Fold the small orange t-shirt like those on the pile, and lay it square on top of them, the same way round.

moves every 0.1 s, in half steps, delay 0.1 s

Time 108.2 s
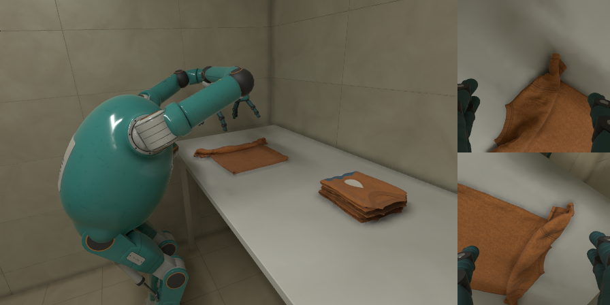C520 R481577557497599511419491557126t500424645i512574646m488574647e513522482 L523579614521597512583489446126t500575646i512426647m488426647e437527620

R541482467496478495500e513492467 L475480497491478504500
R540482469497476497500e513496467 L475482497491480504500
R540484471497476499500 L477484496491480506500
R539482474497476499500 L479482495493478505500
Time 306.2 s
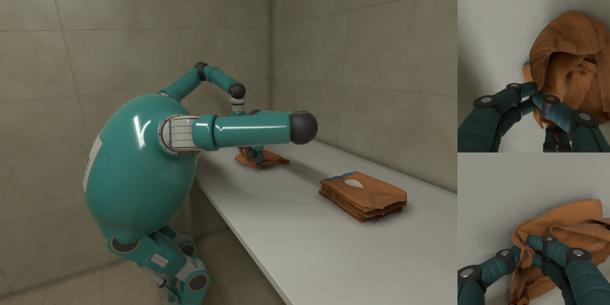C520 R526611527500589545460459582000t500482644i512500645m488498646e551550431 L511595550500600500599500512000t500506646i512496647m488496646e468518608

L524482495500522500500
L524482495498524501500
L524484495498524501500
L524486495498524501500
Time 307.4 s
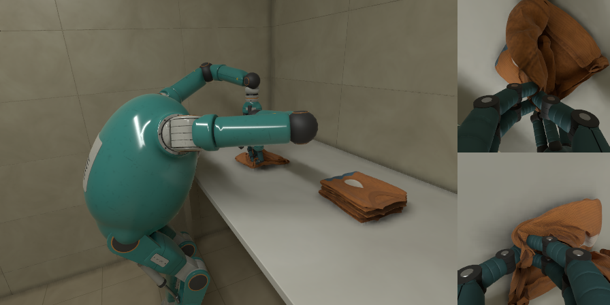C520 R526611527500589545460458582000t500482644i512500645m488498646e551550431 L527586546498600495592500461000t500506646i512496647m488496646e475519602

L517498493498516501500
L516498496498514501500
L514498497497512499500
L507500497
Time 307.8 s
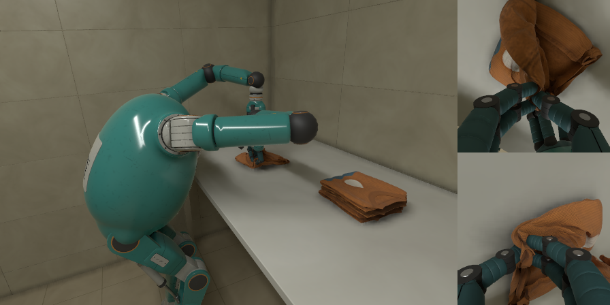C520 R526611527500589545460459582000t500482644i512500645m488498646e551550431 L530585545497600494587499450000t500506646i512496647m488496646e478521600

L502500499500502500500
hold
hold
hold
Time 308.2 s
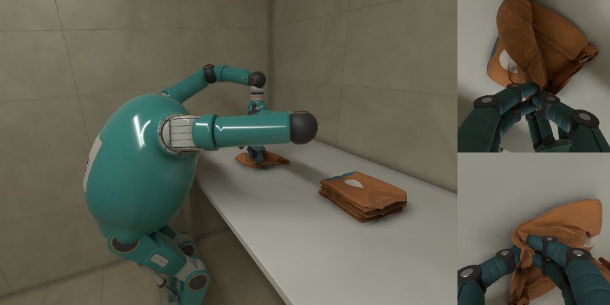C520 R526611527500589545460459582000t500482644i512500645m488498646e551550431 L531585545497600493585499448000t500506646i512496647m488496646e479521600

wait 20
L499500498500508500500
L501498497497516499500
L503498497497518499500
L503498497497520499500
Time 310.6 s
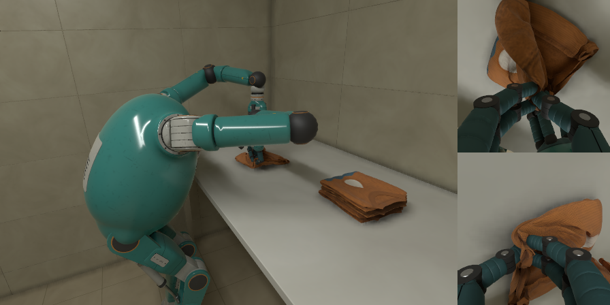C520 R526611527500589545460459582000t500482644i512500645m488498646e551550431 L531585544497600493582498443000t500506646i512496647m488496646e479522600

L503498497497524497500
L503496497497526497500
L503496497495528498500
L502496495495530498500
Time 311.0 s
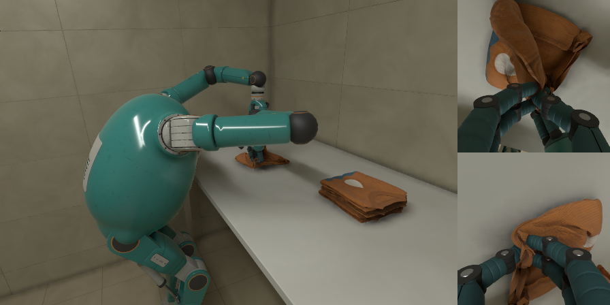C520 R526611527500589545460459582000t500482644i512500645m488498646e551550431 L532584544498600491571495430000t500506646i512496647m488496646e479523600

L502498495495532498500
L502498495495532498500
L503498497495532498500
L503498497497534497500e503500497
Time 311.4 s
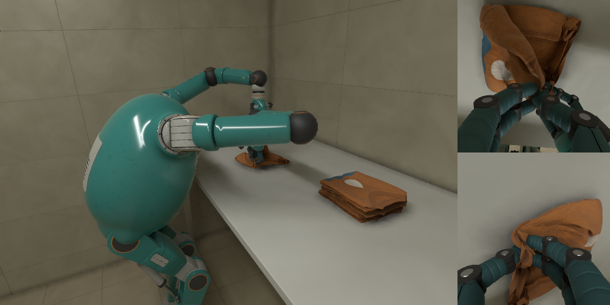C520 R526611527500589545460459582000t500482644i512500645m488498646e551550431 L533583542497599488553491415000t500506645i512496647m488496646e480525601

L505498496497536497500
L504496494494536496500
L502498495494536496500
L501500497496534495500
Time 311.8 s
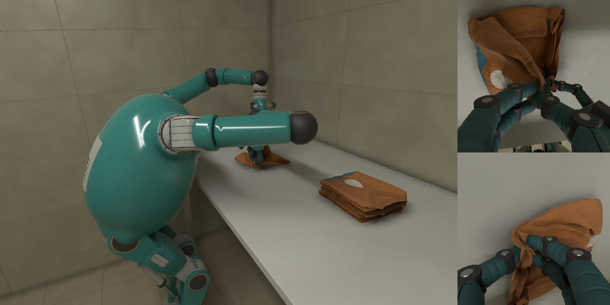C520 R526611527500589545460458582000t500482644i512500645m488498646e551550431 L533583541496599485528487405000t500506645i512497647m488496646e480526600

L501500497496534495500
L502498495496536495500
L503498497496536495500
L501500497495534493500
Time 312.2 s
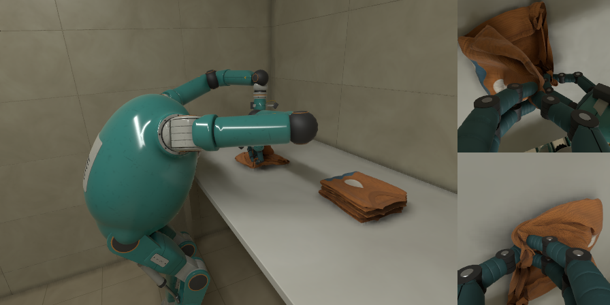C520 R526611527500589545460459582000t500482644i512500645m488498646e551550431 L534583541495599483502483401000t500506645i512497647m488496646e481528601

L501500497495532493500
L501498497496532495500
L500498496496532495500
L499500496496530495500
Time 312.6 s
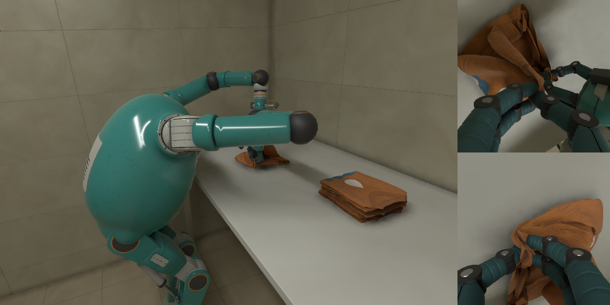C520 R526611527500589545460459582000t500482644i512500645m488498646e551550431 L534582540495598481476481405000t500506645i512497647m488496646e482531601

L499500498496528495500
L501500497496526495500e498498501
L501500497499524496500
L499498498499522496500
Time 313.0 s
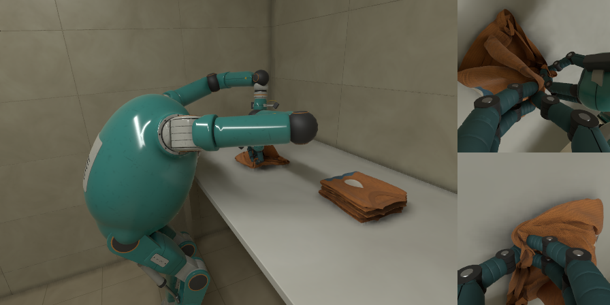C520 R526611527500589545460459582000t500482644i512500645m488498646e551550431 L534583539495598479456479413000t500505645i512497647m488496646e482532601

L499498498497520497500
L500500500497516497500
L500500500499510498500
hold
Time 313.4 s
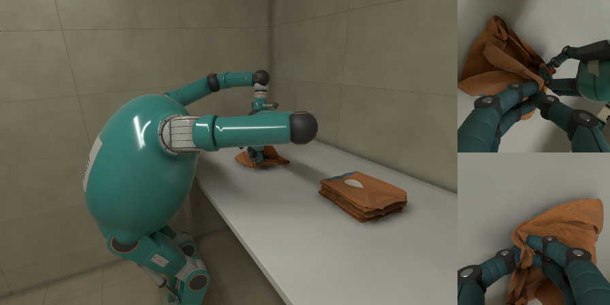C520 R526611527500589545460459582000t500482644i512500645m488498646e551550431 L534582539494597478443479421000t500505645i512497647m488496646e482532601

hold
hold
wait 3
R500498500 L500500500499506498500
R500496500 L501498502499514496500
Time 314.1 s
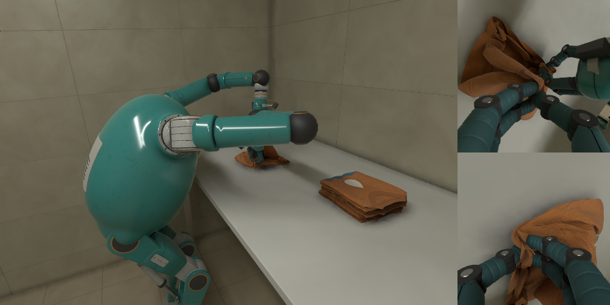C520 R526611527500589545460459582000t500482644i512500645m488498646e551550431 L534582539494598479441480422000t500505645i512497647m488496646e482533601

R500494500 L501496504499518496500
R500494500 L501494504499520496500
R501494502 L499494503498522494500
R501494502 L499494503498524494500
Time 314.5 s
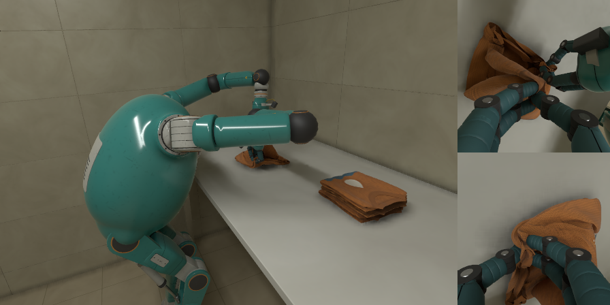C520 R526610527500589545460459582000t500482644i512500645m488498646e551549431 L534581540494597478430481431000t500505645i512497647m488496646e482533602

R498492501 L500494504498524494500
R498490501 L501494504498526494500
R500490500 L501494502498528494500
R500492500 L501494502497530493500
